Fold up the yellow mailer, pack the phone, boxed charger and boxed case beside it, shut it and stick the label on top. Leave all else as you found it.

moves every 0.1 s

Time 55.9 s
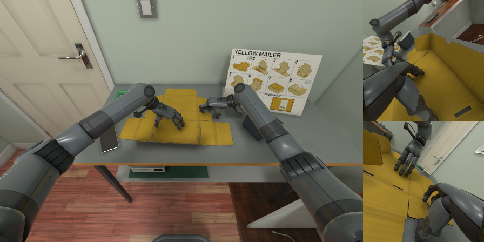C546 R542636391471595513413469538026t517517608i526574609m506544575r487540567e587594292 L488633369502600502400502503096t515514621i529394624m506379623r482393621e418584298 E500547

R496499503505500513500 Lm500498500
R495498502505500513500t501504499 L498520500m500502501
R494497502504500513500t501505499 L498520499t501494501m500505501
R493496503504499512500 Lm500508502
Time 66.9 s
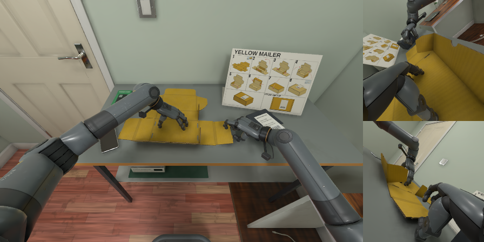C546 R562630357459582539440443557024t517518606i526574609m506544575r487540567e607607240 L492633369501600502400501501096t517511621i529393623m506379623r482393621e420584299 E500547

R491492503503500505500t505505499 Lm500505502
R491495503t505505500 L497521499m500507502
R492499503 Li500502501m500509502
R494502503t505503501 L497521499i500503501m500511503
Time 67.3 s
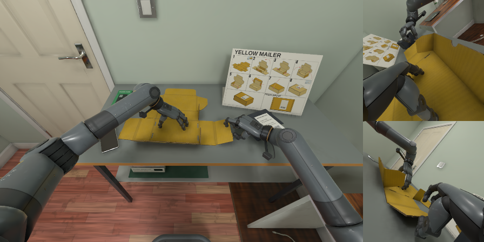C546 R561627356457580541441441555022t518520606i526574609m506544575r487540567e606607239 L493633369501600502400501501096t517512621i529394623m506380622r482393621e420584299 E500547

R494503503500500501500 L496521499i500502501m500513504
R494504503t504502502 Lm500515504
Lm500518504
Rt503502502 Li500501500m500520504
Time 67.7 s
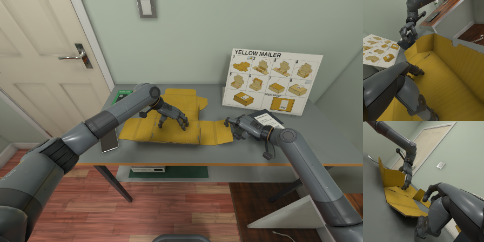C546 R562627356457580541441440555023t518520607i526574609m506544575r487540567e606607239 L493633369502600502400502501096t517513621i529395624m506382622r482393621e420584299 E500547

R491502503t503502502 Lm500522504
R487496501500500502500t503502502 L494522499m500524503
R483490500501500503500 L494522499i500501500m500526503
R479490501502500504500 Li500502501m500526503
